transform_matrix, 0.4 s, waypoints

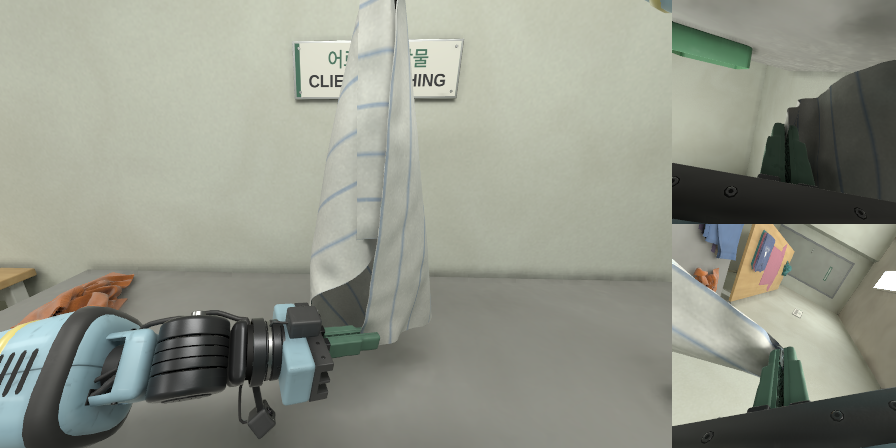R 561 -49 627, 9 98 -18, -63 19 75, 3. L 527 -24 175, 39 -90 -18, 92 39 1, 2. Base. Head 3 17. Camera 245 5 424, 95 5 -30, 5 -100 0
right matrix: -0.770 -0.632 0.086 0.561 -0.048 0.191 0.980 -0.049 -0.636 0.751 -0.178 0.627; gripper: 0.003
left matrix: -0.062 0.921 0.386 0.527 0.173 0.390 -0.904 -0.024 -0.983 0.011 -0.183 0.175; gripper: 0.002
base: 0.000 0.000 0.000
head: 0.050 0.302

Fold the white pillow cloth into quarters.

right matrix: -0.751 -0.642 0.157 0.567 -0.024 0.264 0.964 -0.069 -0.660 0.720 -0.213 0.615; gripper: 0.001
left matrix: -0.034 0.935 0.353 0.533 0.255 0.350 -0.902 -0.002 -0.966 0.060 -0.250 0.184; gripper: 0.000
head: 0.050 0.304
